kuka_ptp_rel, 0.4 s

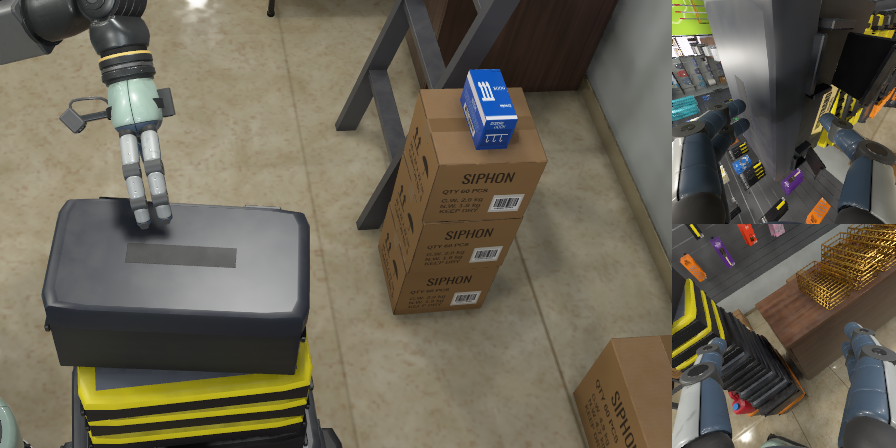R joints 13 111 30 36 -63 67, 651 -183 1252, 79 35 -51, 25 -94 -24, 126, tips 0 -75 146, 12 74 147, -12 74 147. L joints 23 120 153 42 -87 -59, 661 259 1353, 65 -44 -62, -38 52 -77, 81, tips 0 50 146, 12 -50 147, -12 -47 147. Torso joints 705. Camera 1125 -200 2200, -28 54 -79, 81 58 11

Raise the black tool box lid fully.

L: PTP_REL {A1 -2.11, A2 -0.13, A3 3.4, A4 -1.14, A5 1.30, A6 1.29}
L: GRIP(85.7)
L: SET_thumb({thumb_x 0.0, thumb_y 12.1, thumb_z 0.1})
L: SET_index({index_x 0.0, index_y -9.3, index_z -0.1})
L: SET_middle({middle_x 0.0, middle_y -11.7, middle_z 0.0})
